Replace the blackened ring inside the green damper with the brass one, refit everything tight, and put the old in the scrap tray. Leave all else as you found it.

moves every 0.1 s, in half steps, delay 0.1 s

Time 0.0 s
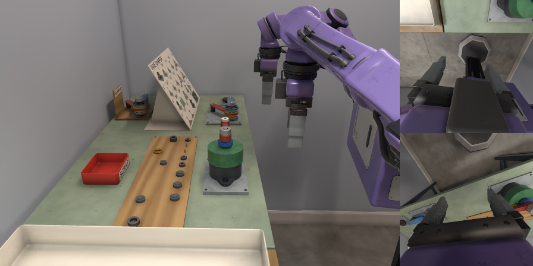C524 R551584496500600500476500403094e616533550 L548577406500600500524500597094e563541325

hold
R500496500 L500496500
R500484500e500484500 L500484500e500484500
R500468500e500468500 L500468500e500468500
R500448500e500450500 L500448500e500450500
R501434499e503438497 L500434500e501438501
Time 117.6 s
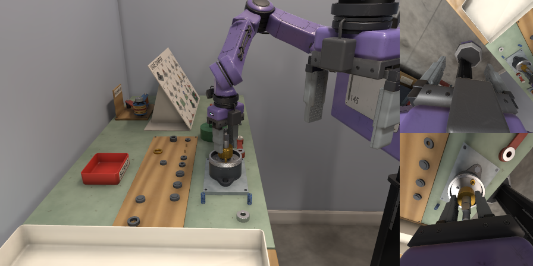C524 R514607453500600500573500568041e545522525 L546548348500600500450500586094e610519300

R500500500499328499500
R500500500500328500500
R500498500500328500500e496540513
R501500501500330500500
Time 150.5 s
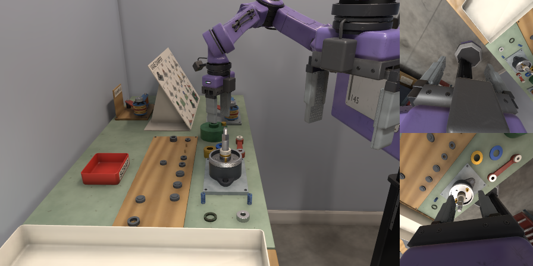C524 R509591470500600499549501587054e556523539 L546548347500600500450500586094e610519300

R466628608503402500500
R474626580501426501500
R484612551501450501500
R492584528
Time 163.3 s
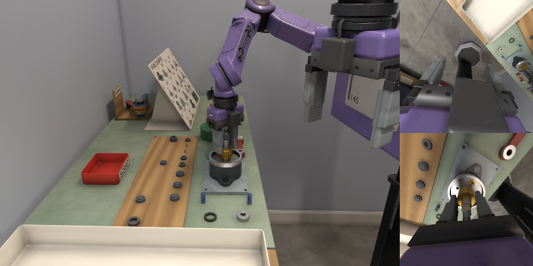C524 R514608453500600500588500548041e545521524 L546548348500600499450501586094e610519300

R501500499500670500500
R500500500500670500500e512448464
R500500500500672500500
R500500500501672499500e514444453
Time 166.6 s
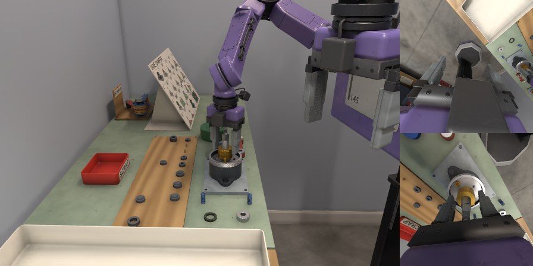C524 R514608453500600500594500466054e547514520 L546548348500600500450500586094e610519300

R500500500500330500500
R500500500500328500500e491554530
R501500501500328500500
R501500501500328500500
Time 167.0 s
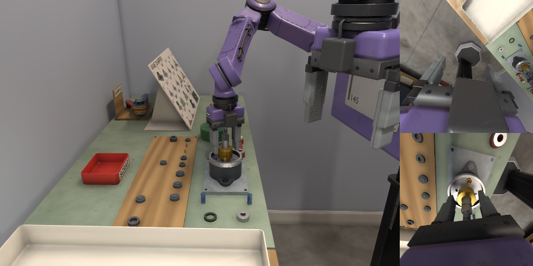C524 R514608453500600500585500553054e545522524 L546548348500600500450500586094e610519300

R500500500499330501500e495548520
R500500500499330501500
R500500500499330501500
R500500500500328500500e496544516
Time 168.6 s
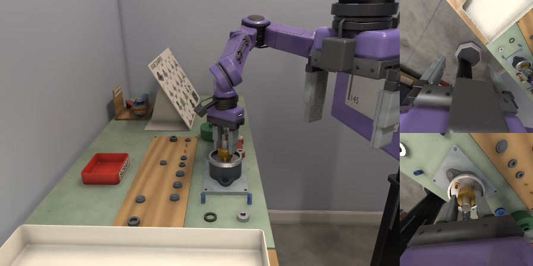C524 R514608453500600500430500571041e544534529 L546548348500600499450500586094e610519300

R500500500500668500500
R500500500500670500500e504460487
R500500500500670500500
R500500500500670500500e505460486
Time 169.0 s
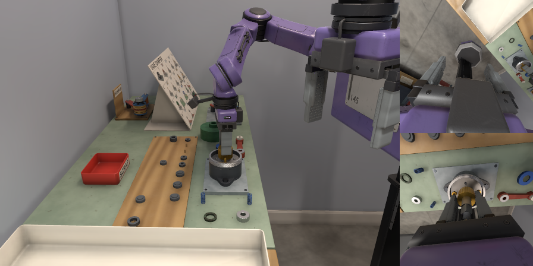C524 R514608453500600500518500598041e545527527 L546548348500600499450500586094e610519300

R500500500500672500500
R501500499500672500500e507456479
R501500499500672500500
R501500499500670500500
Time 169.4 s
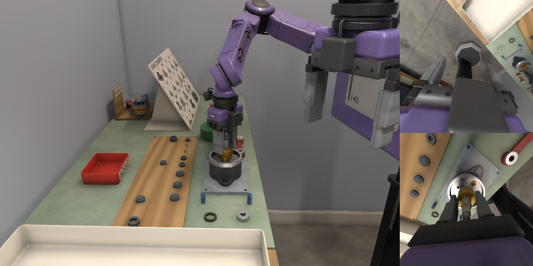C524 R514608453500600500582500557041e545522524 L546548348500600499450500586094e610519300

R500500500500672500500e509448467
R500500500500672500500
R500500500501672499500
R500500500500670500500e516444451
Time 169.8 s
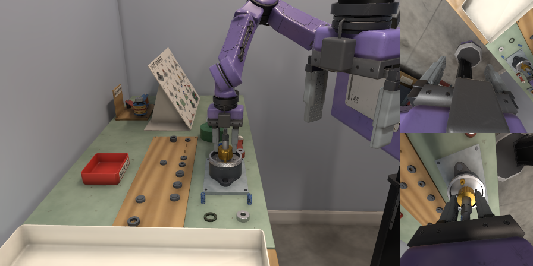C524 R514608453500600500592500461041e547511518 L546548348500600499450500586094e610519300

R500500500500670500500
R500500500500670500500e520446444
R500500500500672500500
R500500500500672500500e524446431
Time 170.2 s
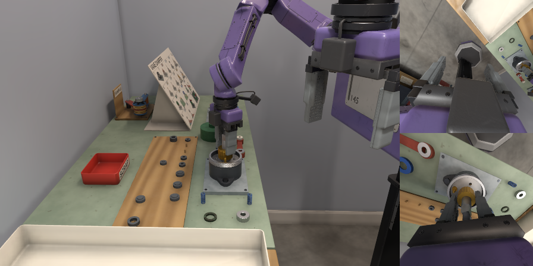C524 R514608453500600500527500404041e550503510 L546548348500600499450500586094e610519300

R500500500500670500500
R499500499500656500500
R500500500500636500500e524462431
R500500500501594499500
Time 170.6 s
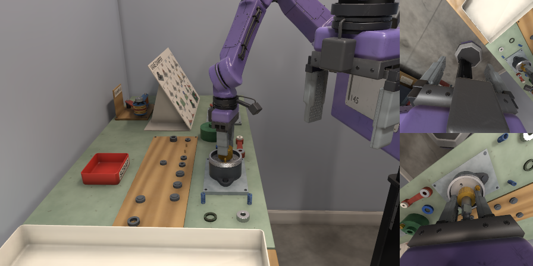C524 R514608453500600499444500417041e554495499 L546548348500600499450501586094e610519300

hold
R499500501503522500500
hold
hold
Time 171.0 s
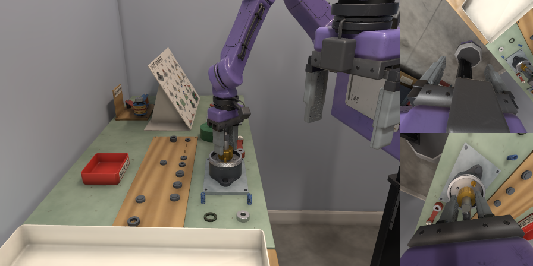C524 R514608453500600499421500438041e555493496 L546548348500600499450500586094e610519300

hold
R500500500500498500513
R500500500500492500500
R500500500500464500500
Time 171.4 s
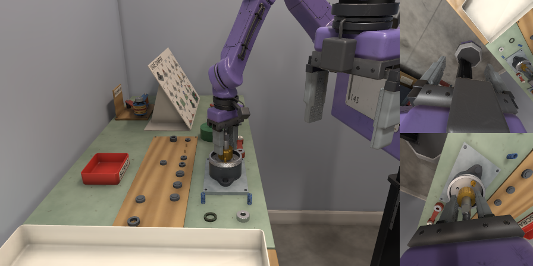C524 R514608453500600500421500439054e555493495 L546548347500600500450500586094e610519300

R500500500500428500500e485522539
R500500500500386500500
R500500500500358500500e474546571
R499500501500340500500
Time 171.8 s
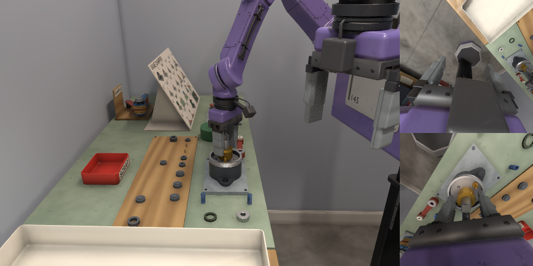C524 R514608453500600500449500414054e552497502 L546548347500600500450500586094e610519300

R499500501500334500500e472558573
R499500501500330500500
R500500500500330500500e478562564
R500500500500330500500
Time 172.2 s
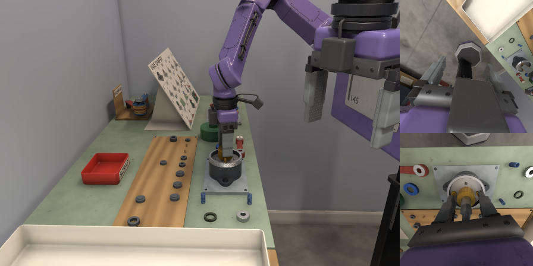C524 R514608453500600500522500402054e550503510 L546548348500600500450500586094e610519300

R500500500500330500500e482562551
R500500500500330500500
R500500500499330501500
R500500500499330501500e490556537
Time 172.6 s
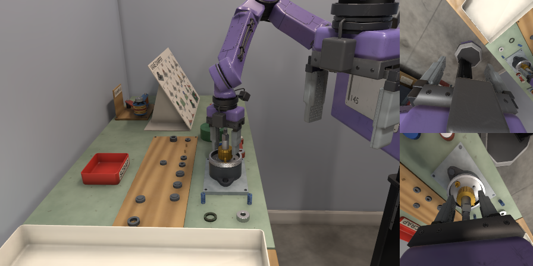C524 R514608453500600500594500466054e546515520 L546548348500600500450500586094e610519300

R501500501499330501500
R501500501500328500500e491556530
R499500501500328500500
R499500501500328500500
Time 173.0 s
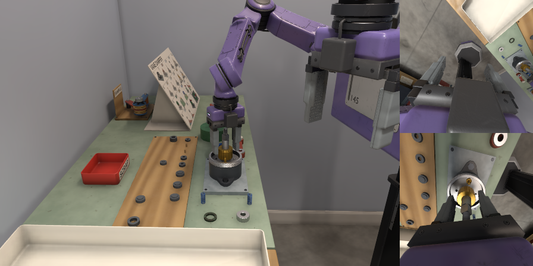C524 R514608453500600500585500553054e545523525 L546548348500600500450500586094e610519300

R499500501500330500500e495546520
R500500500500330500500
R500500500500330500500
R500500500499330501500e498544514
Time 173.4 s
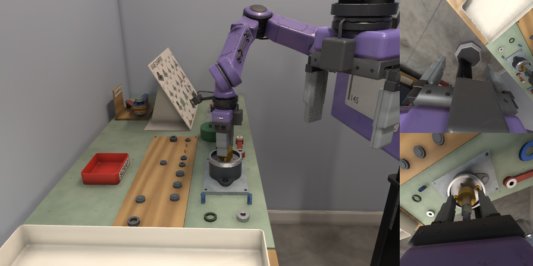C524 R514608453500600500512500599054e544529527 L546548348500600500450500586094e610519300

R500500500499332501500
R501500501500344500500
R501500501500364500500
R500500500500406500500e499524507
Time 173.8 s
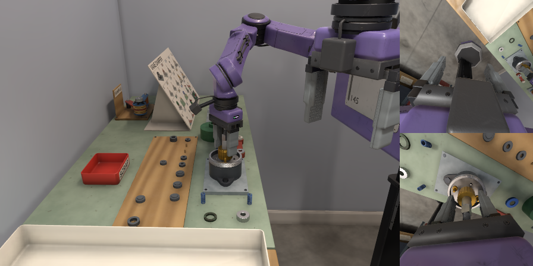C524 R514608453500600500433500574054e544534529 L546548348500600500450500586094e610520300

R500500500500446500478
hold
R500502500500500500500
R500502500500534500500
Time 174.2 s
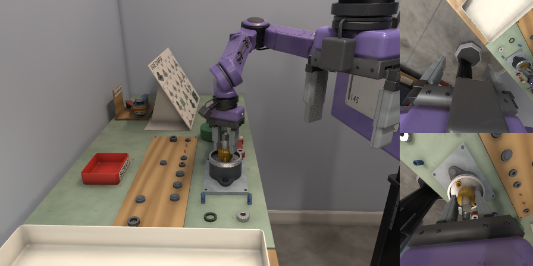C524 R514608453500600500413500549041e544537530 L546548348500600499450500586094e610519300

R500502500500574500500
R500502500500614500500
R500502500500644500500e501470490
R500502500500660500500
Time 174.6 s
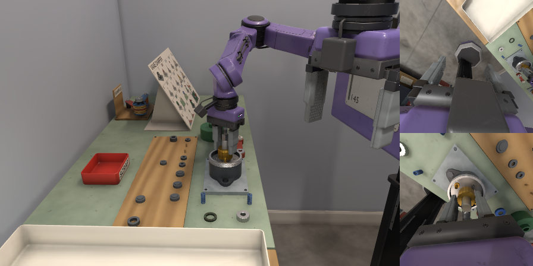C524 R514608453500600500436500577041e544533529 L546548348500600499450500586094e610519300

R500502500500668500500
R500502500500670500500e504462487
R500502500500670500500
R500502500500672500500e504462484
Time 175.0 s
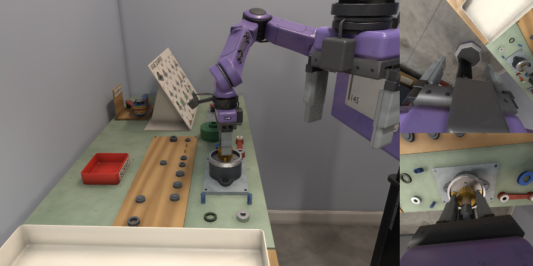C524 R514608453500600500518500598041e545527527 L546548348500600499450500586094e610519300

R501502499500672500500
R501502499500672500500e505456477
R501502499500672500500
R501502499500670500500e508452472
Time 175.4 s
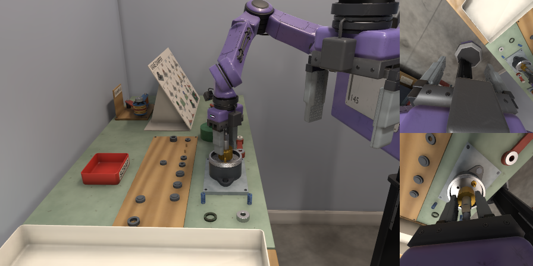C524 R514608453500600500588500547041e545520524 L546548348500600499450500586094e610519300

R501502499500670500500
R500502500500670500500e509448464
R500502500500672500500
R500502500500672500500e513444454
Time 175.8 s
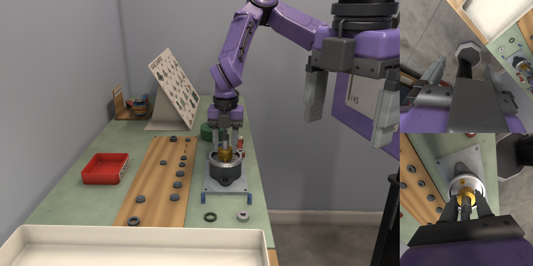C524 R514608453500600500596500472041e546514520 L546548348500600499450500586094e610519300

R499502499500672500500
R499502499500672500500e518444443
R499502499500672500500
R499502499500672500500
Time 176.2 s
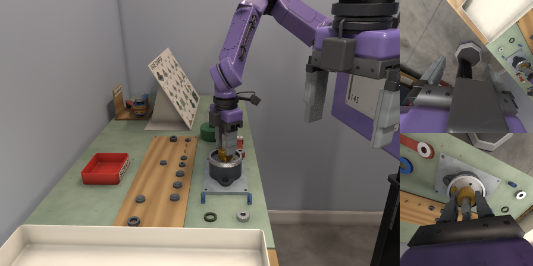C524 R514608453500600500538500408041e549505513 L546548348500600499450500586094e610519300

R499502499500672500500e526446426
R500500500500660500500
R499500499500640500500
R499500499500598500500
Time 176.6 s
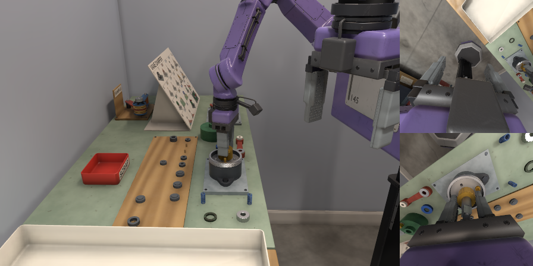C524 R514609453500600500445500416042e553496500 L546548347500600499450500586094e610519300

hold
hold
hold
hold
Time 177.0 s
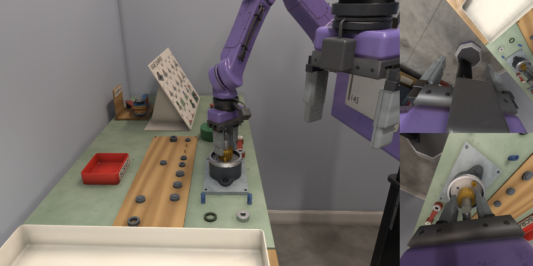C524 R514609453500600500422500437041e554494496 L546548348500600499450500586094e610519300

hold
R500498500500504500513
hold
hold
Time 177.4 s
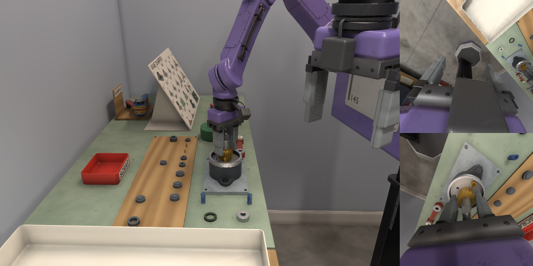C524 R514609453500600500422500438054e554494496 L546548348500600499450500586094e610519300

hold
R500498500
R500486500
R500468500e512490517
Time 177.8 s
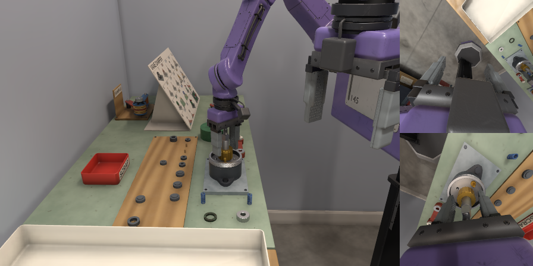C524 R514608453500600500421500439054e555494496 L546548348500600499450500586094e610519300

R500436500e529480530
R500406500
R500390500
R503392497500496500500
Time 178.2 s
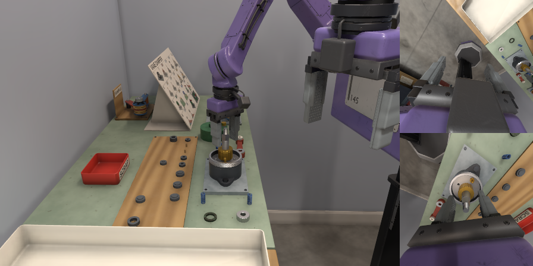C524 R514597453500600500421500439054e560490500 L546548348500600500450500586094e610519300

R509418484500482500500
R517448464500462500471e510494510
R531484433501432499500e483510495
R541514407501404499500e458524480
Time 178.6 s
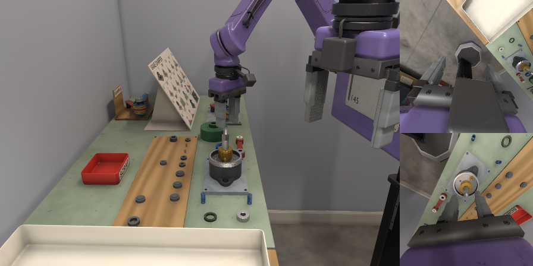C524 R516586449500600500431500428025e564488502 L546548348500600499450500586094e610519300

R551550388500384500500e438540458
R555580381500376500500e425552440
R555608384499380499500e419566426
R551624394499390499500e420576416
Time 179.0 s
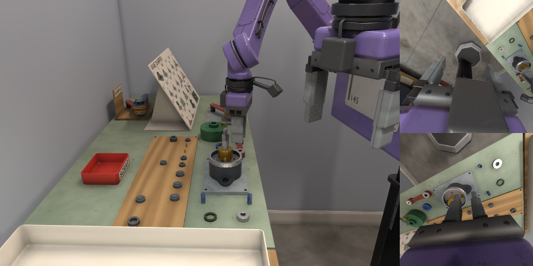C524 R523596432500600501485501401025e554494494 L546548347500600499450500586094e610519300

R543622417499412499500e434574421
R531608438497436500500e449566435
R520582464497462500500
R509556481
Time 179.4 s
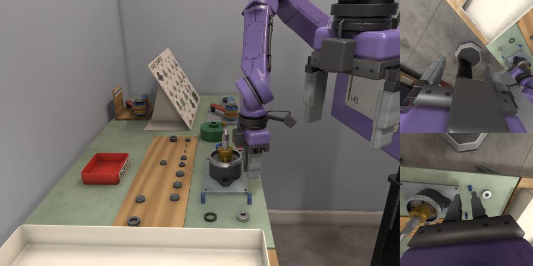C524 R528611421500600501523501403025e546503485 L546548347500600499450500586094e610519300

R506534494
R501518499
hold
hold
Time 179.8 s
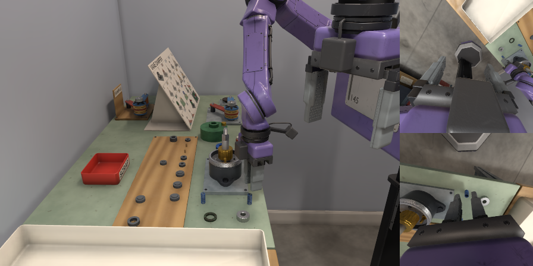C524 R529617420500600500528500404025e543507481 L546548348500600499450500586094e610519300

hold
hold
R500516503
R500530503
R500548503
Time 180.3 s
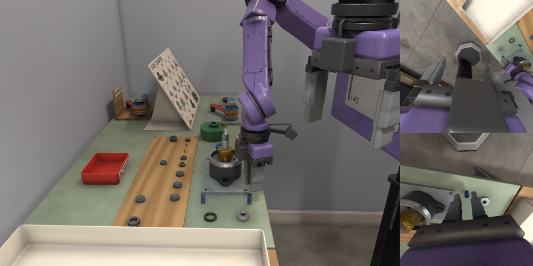C524 R529618420500600500528500404025e543507481 L546548348500600499450500586094e610519300

R500554500
R500546500
R500532500
hold
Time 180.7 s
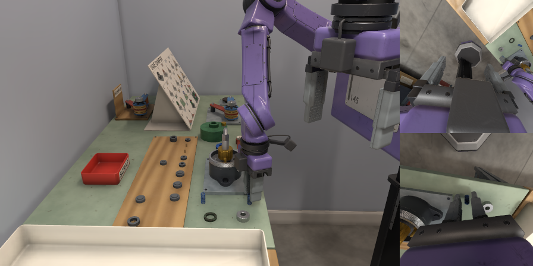C524 R529626420500600500528500404025e541511478 L546548347500600500450500586094e610519300

R501506501500500500475
hold
hold
hold
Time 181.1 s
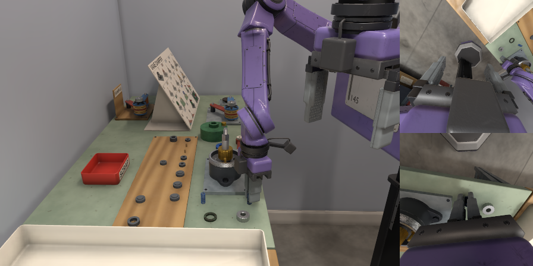C524 R529627420500600500528500404011e541511477 L546548347500600499450500586094e610519300

R500498500
R500484500e500496511
R499464501500498500500e505486521
R496426513500490500500e513468548
R491394527500478500500e522454576
R482366554500458500500e527452614
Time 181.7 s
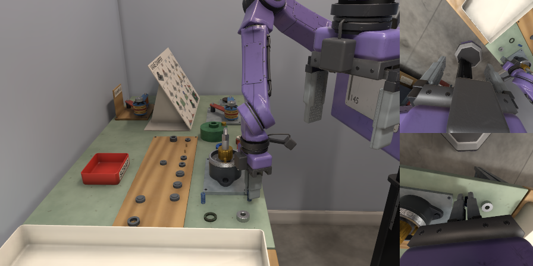C524 R529623420500600500529500404011e542510480 L546548347500600500450500586094e610519300

R474356580500436500500e531462642
R466354603500418500500e537478662
R459362618501406499500e543496667
R455374631501396499500e547516666
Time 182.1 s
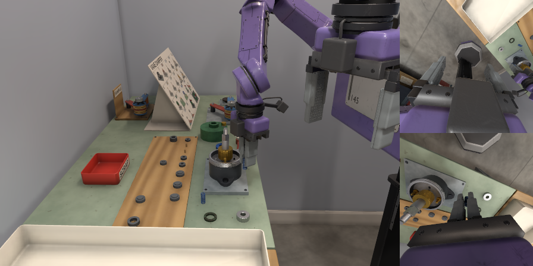C524 R525599432499600499559500419011e548503505 L546548347500600500450500586094e610519300

R453390640503388500500e547536657
R454430638503390500500
R457474627503398500500
R467532598503422500500
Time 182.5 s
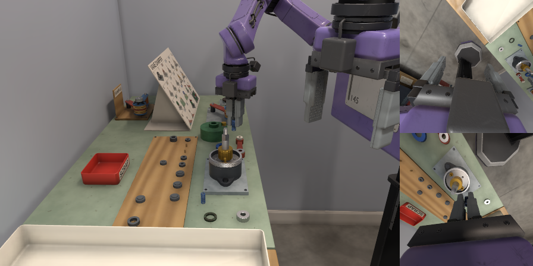C524 R518583452500600499593500463011e555509528 L546548348500600500450500586094e610519300

R478570567503446500500
R488582536e489552526
R493572516500486500500
R499548504
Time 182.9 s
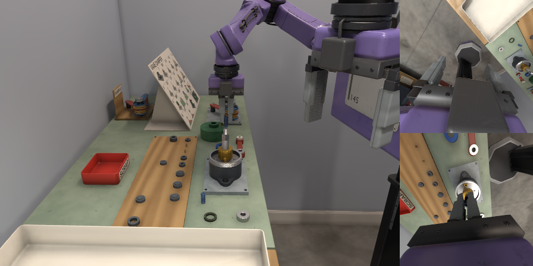C524 R515591463500600500599500490011e555516533 L546548348500600499450500586094e610519300

R500528503
hold
hold
hold
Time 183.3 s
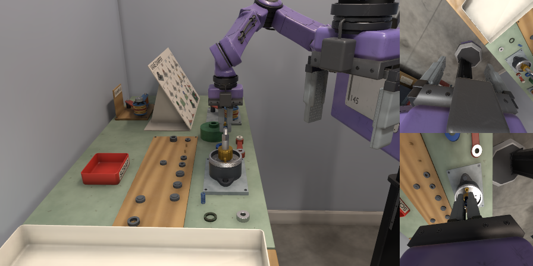C524 R515597463500600500600500492011e554519534 L546548348500600500450500586094e610520300

hold
R501506499
R501514499
R501528499
R500542497
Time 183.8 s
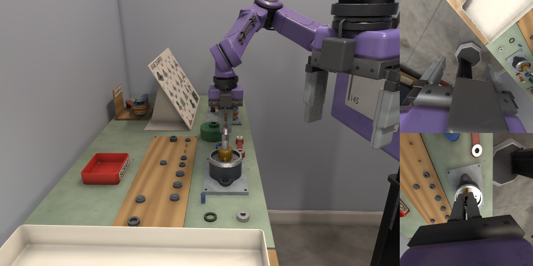C524 R515598463500600500600500492011e553520534 L546548348500600499450500586094e610519300

R499552499
R500554500
R500548500
R501538501
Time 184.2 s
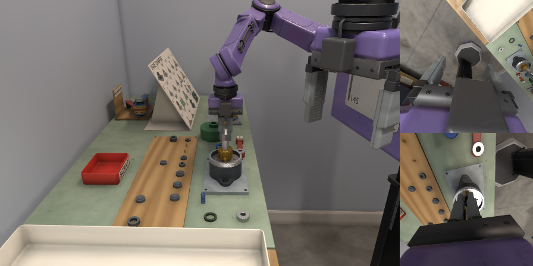C524 R515606463500600500600500492011e551522533 L546548347500600499450500586094e610519300

R501528499
R500520500
hold
hold
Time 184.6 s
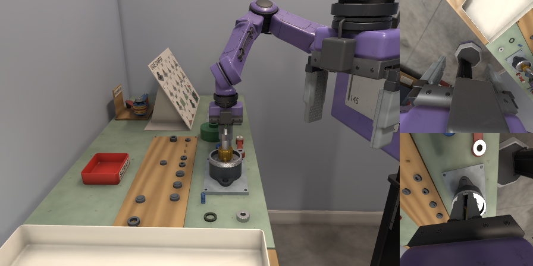C524 R515610463500600500600500492011e550523532 L546548348500600499450500586094e610519300

hold
hold
R503500500500500500514
hold
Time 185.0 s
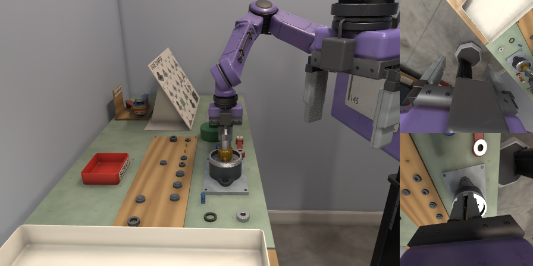C524 R515611463500600500600500492011e550523532 L546548348500600499450500586094e610519300

hold
R500500500
R500498500
R500484500e503502506
R500462500
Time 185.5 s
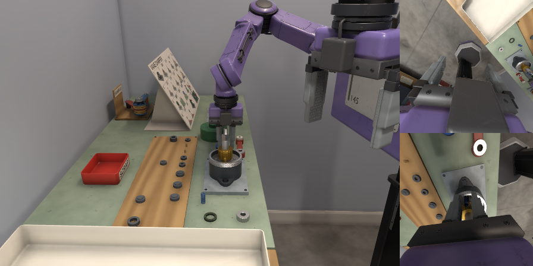C524 R515610463500600500600500492025e550523532 L546548348500600499450500586094e610519300

R500424500
R497388494500496500500
R490370479500480500500
R479374455500458500500e499456469
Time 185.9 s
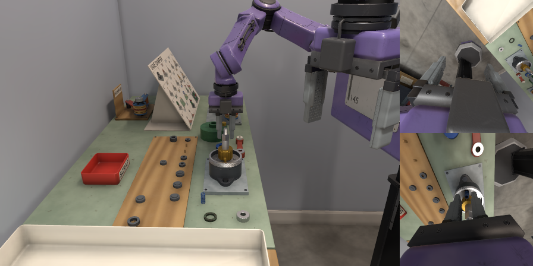C524 R515599463500600500600500493025e552521533 L546548348500600499450500586094e610519300

R464410419500422500500e464478436
R449456388501392499500e435502406
R438516367500372500500e413536382
R434566357500364500500e409566372
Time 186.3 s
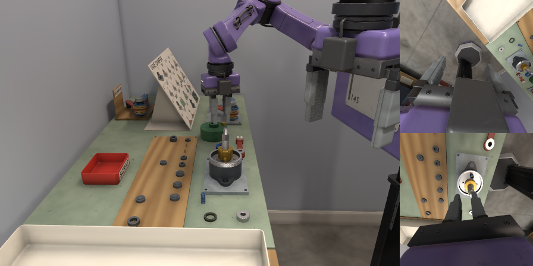C524 R509586451500600500595500532025e550516526 L546548348500600499450500586094e610519300

R438606362499368501500e413594371
R444628370499376501500e427608376
R455632391499396501500e446612394
R464626413499416501500e464602410
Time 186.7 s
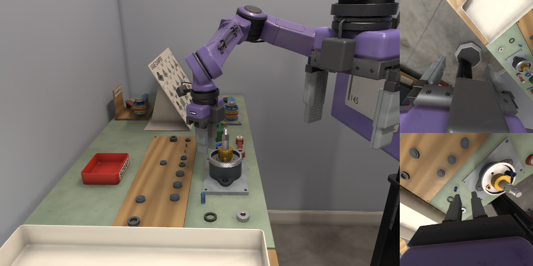C524 R499602429501600501548499588025e534531503 L546548347500600499450500586094e610519300

R476602444497446503500e480574443
R485574469497470503500e489550465
R494546489
R497526497499496501500
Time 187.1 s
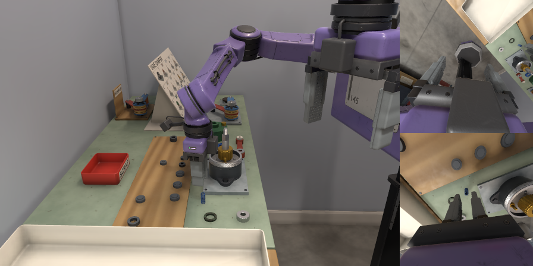C524 R495615422501600501526499596025e531539495 L546548347500600499450500586094e610519300

R500512500
hold
hold
hold
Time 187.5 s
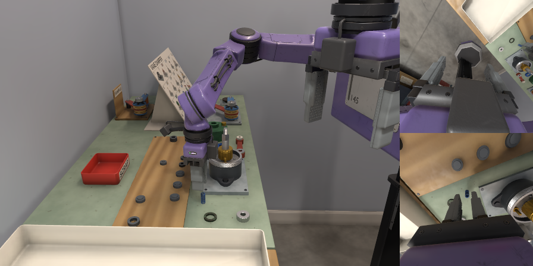C524 R495617422500600500525500597025e531541495 L546548348500600499450500586094e610519300

hold
R500514503
R500530503
R500548503
R500556500
